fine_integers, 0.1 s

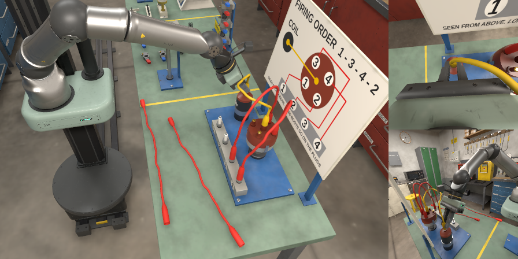R 252 674 153, -1 58 -81, 100 0 -1, 16. Base. Camera 978 342 832, -64 14 -76, 21 98 1
25218,67383,15268,-18621,-18625,-5919,1618,0,0,0

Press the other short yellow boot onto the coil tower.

25235,67480,13866,-18649,-18652,-5899,0,-15,2,0
